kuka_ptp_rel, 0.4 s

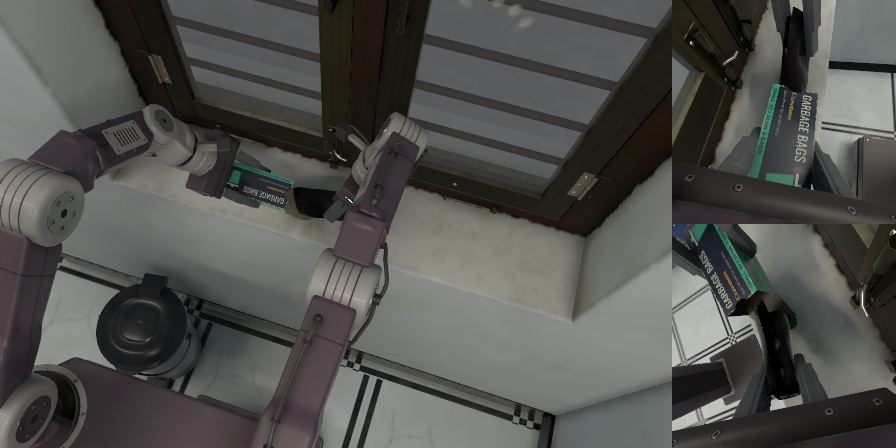R joints 3 73 25 21 90 100, 567 -119 78, -12 36 -92, 96 -21 -21, 29. L joints -2 46 86 47 42 54, 561 41 85, 23 -49 -84, -96 0 -26, 56. Torso joints 744. Camera 113 -265 1073, 39 13 -91, 31 -95 0

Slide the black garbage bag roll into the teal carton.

R: PTP_REL {A1 -5.02, A2 -5.12, A3 5.08, A4 -6.85, A5 -2.11, A6 7.97}
R: GRIP(24.8)
L: PTP_REL {A1 -0.10, A2 0.18, A3 -0.18, A4 0.10, A5 0.18, A6 0.19}
L: GRIP(50.2)
